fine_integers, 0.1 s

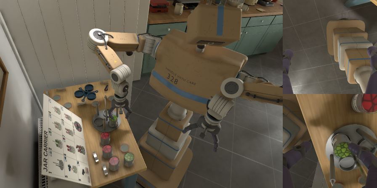R 326 -233 122, 3 3 -100, 66 -75 0, 64, tips 0 -41 146, 0 40 147. L 295 196 274, 0 0 -100, -1 -100 0, 126, tips 0 75 146, 0 -74 147. Base. Camera 835 168 955, -63 -35 -70, -57 82 10
32597,-23298,12226,-29263,-11006,-579,6420,0,-4063,14577,0,4017,14657,29460,19570,27356,-31384,83,-16,12610,0,7455,14602,0,-7407,14654,0,0,0

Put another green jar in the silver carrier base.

33836,-18114,12297,-29791,-9028,-1069,6483,0,-4062,14579,0,4026,14659,29493,19611,27337,-31407,83,-15,12610,0,7457,14601,0,-7408,14653,2,5,-2
